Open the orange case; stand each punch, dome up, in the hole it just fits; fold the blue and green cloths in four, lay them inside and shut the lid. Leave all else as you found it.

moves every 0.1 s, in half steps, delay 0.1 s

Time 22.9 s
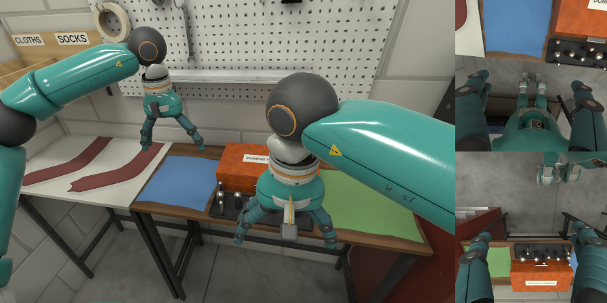C538 R519588302501600500402501517126t500425646i512574647m488574647e567546247 L461585366500600499598500482126t500575645i512426647m488426647e395548339

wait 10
B505498500
B518494500
B532489500
B542486500
B544486500
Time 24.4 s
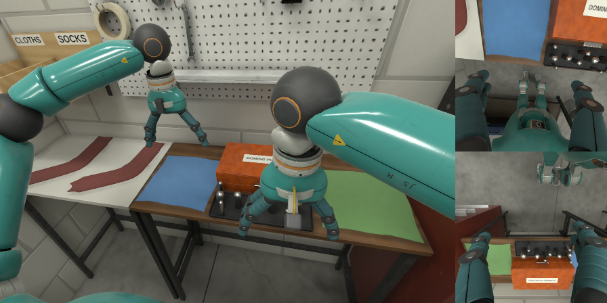C538 R522588307501600501402501517126t500425646i512574647m488574647e571546253 L464584372500600500598500482126t500575645i512426647m488426647e398548346

B537488500
B522493500
hold
hold
hold
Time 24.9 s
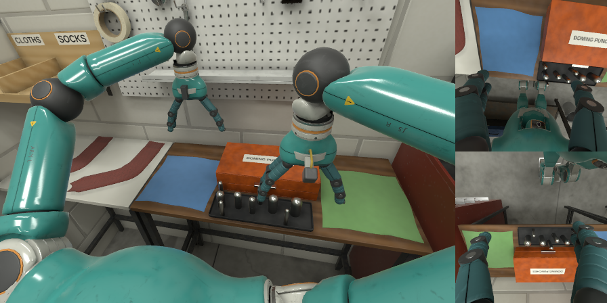C538 R531588323501600500402501517126t500425646i512574647m488574647e578546268 L473585388500600499598500482126t500575645i512426647m488426647e406548360

hold
hold
hold
hold
R516500509506488496500t500503500i500497500m500497500 L496506498502496494500t500497500i500503500m500503500
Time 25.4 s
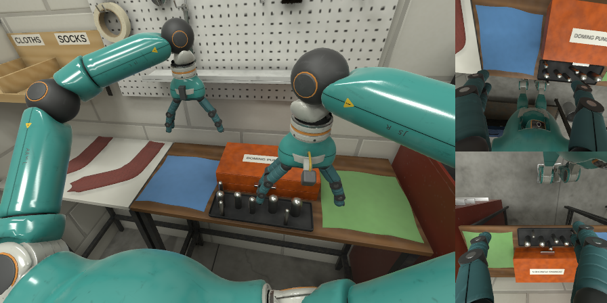C538 R530588323501600500402501517126t500425646i512574647m488574647e578546267 L472585387500600499598500483126t500575645i512426647m488426647e406548360

R533502518514478489500t500505500i500495500m500495500 L494514498503490486500t500495500i500505500m500505500
R535504522515474487500 L494518498505488484500t500495500i500505500m500505500
R535502520515474487500t500504500i500496500m500496500 L494516498505490484500t500496500i500504500m500504500
R535502520515474487500t500504500i500496500m500496500 L494516498503490484500t500496500i500504500m500504500
R535506520515474487500i500496500m500496500 L494516498503488484500i500504500m500504500
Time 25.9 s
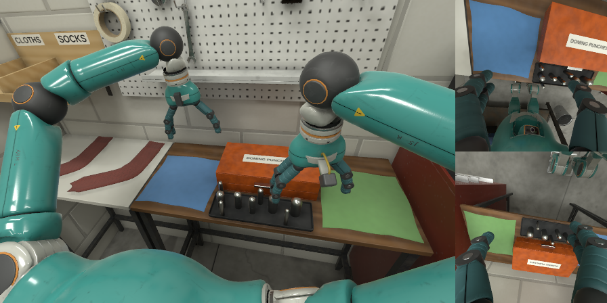C538 R539589328509599513400509497119t500431646i512567647m488567647e584553268 L471589387512599504599488491119t500569646i512432647m488432647e394550360

R533508520515474487500t500503500i500496500m500496500 L494516500505488484500t500497500i500504500m500504500e458516502
R531506521516474489500t500503500i500496500m500496500 L494516500505490484500t500497500i500504500m500504500e460526508
R531506521515474487500i500496500m500496500 L496518500503490484500t500497500i500504500m500504500
R531508521515474487500t500503500i500496500m500496500 L496518500503488484500t500497500i500504500m500504500
R529510521515474487500t500503500i500496500m500496500 L496518498505488484500t500497500i500504500m500504500
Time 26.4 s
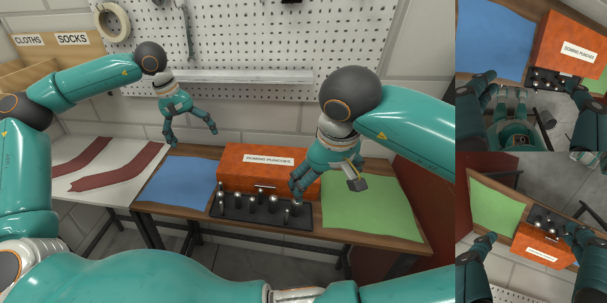C538 R547590333514595528405521477109t500436646i512561647m488561647e592562271 L470593387525596509597475500109t500564646i512438647m488438647e385555361

R529510521515474487500t500503500i500496500m500496500 L496518498505490484500t500497500i500504500m500504500
R527510521515474487500t500503500i500496500m500496500 L496518500503490484500t500497500i500504500m500504500
R527512521515474487500t500503500i500496500m500496500 L496518502503490484500t500497500i500504500m500504500
R527514519515474487500t500503500i500496500m500496500e520582535 L496518502505488484500t500497500i500504500m500504500
R525514519515474487500t500503500i500496500m500496500e515578523 L496520500505488484500t500497500i500504500m500504500
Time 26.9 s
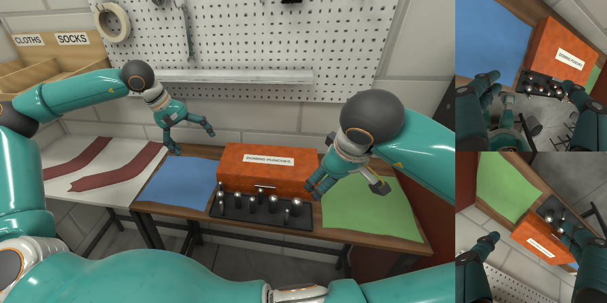C538 R556593340515587547418538457097t500441646i512555647m488555647e601587282 L469598387540590518590458509098t500559646i512445647m488445647e373560359

R525514519515476487500t500503500i500496500m500496500e511572514 L498520500503490486500t500497500i500504500m500504500
R523514519515476487500t500504500i500496500m500496500e508568504 L498518500503490486500t500496500i500504500m500504500
R523516519513474487500i500496500m500496500e504568498 L498518502505488484500t500496500i500504500m500504500e486508493
R523518519513474487500t500504500i500496500m500496500e502568492 L498522502505488484500t500496500i500504500m500504500e474516491
R521516521516474489500t500504500i500496500m500496500e499566486 L500520502505490484500t500496500i500505500m500505500
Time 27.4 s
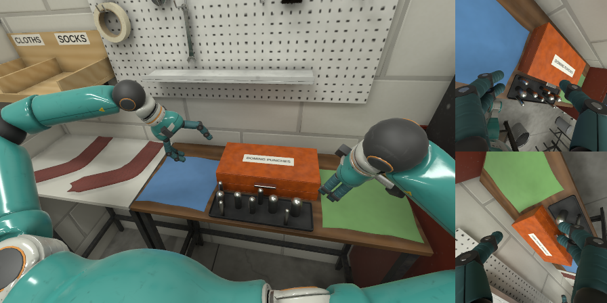C538 R562597345511579561434551446088t500445646i512550647m488550647e603603283 L469603388549583526583447516088t500555646i512450647m488450647e367562357

R521518521516474489500t500504500i500496500m500496500e497564480 L498520502503490484500i500505500m500505500
R519518519515474487500t500504500i500496500m500496500e497560472 L498520502503488484500t500497500i500505500m500505500
R519518519515474487500t500504500i500496500m500496500e494558468 L500522502505488484500t500496500i500505500m500505500
R517518519517474487500t500504500i500496500m500496500e490556468 L500520502505490484500t500496500i500505500m500505500
R517522519515476487500t500504500i500495500m500495500e488554469 L500520502505490484500t500496500i500505500m500505500
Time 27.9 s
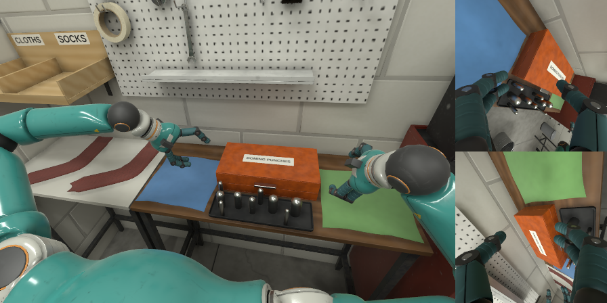C538 R568602352501567574457567440076t500451646i512544647m488544647e601623275 L469609388559573536570432522075t500549646i512457647m488457647e360567355

R517522519515476487500i500495500m500495500e485558475 L500520504505488484500t500496500i500505500m500505500
R515522519515474487500t500503500i500495500m500495500 L502522504503488484500t500496500i500505500m500505500
R513524519515474487500t500503500i500495500m500495500 L502524504503490484500t500496500i500505500m500505500
R513524519516474489500t500504500i500495500m500495500 L502522504505490486500t500496500i500505500m500505500
R513526519516474489500t500504500i500495500m500495500 L502522504505488486500t500495500i500505500m500505500
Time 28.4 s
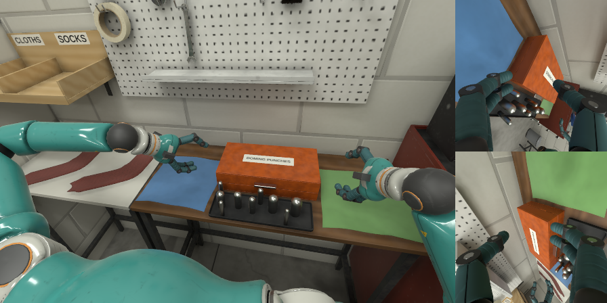C538 R572608357489556582480579443064t500456646i512537647m488537647e596639271 L470615390565561545556422526062t500543646i512464647m488464647e357573355

R511526520515474487500t500504500i500495500m500495500 L504522504505488484500t500495500i500505500m500505500
R511526520515474487500t500505500i500495500m500495500 L504522504505490484500t500495500i500505500m500505500
R509526520515474487500t500505500i500494500m500494500 L502522506505490484500t500495500i500505500m500505500
R509528520515474487500t500505500i500494500m500494500 L502522506503488484500t500495500i500505500m500505500
R507530520515474487500t500505500i500494500m500494500 L504524504503488484500t500495500i500506500m500506500
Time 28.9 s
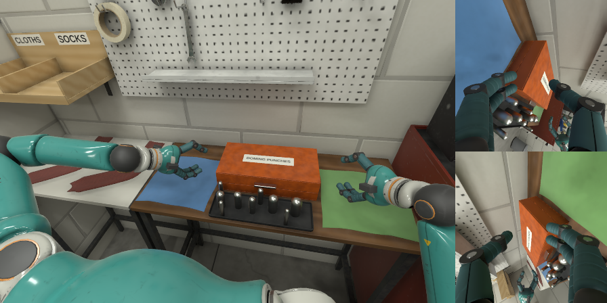C538 R574615363474546585503588453050t500463646i512530647m488530647e589651270 L470620391568549555541413527048t500536646i512471647m488471647e357581358

R507530522514478489500t500506500i500494500m500494500 L506524506505490486500t500494500i500506500m500506500e505530514
R505530522512482491500t500506500i500494500m500494500 L504522508504492490500t500494500i500506500m500506500e505526512
R505530520t500506500i500494500m500494500 L506522506502496494500t500494500i500506500m500506500e509524512
R503530518502496498500t500506500i500494500m500494500 L506522506t500494500i500506500m500506500
R501532518t500506500i500494500m500494500 L504524508t500494500i500506500m500506500
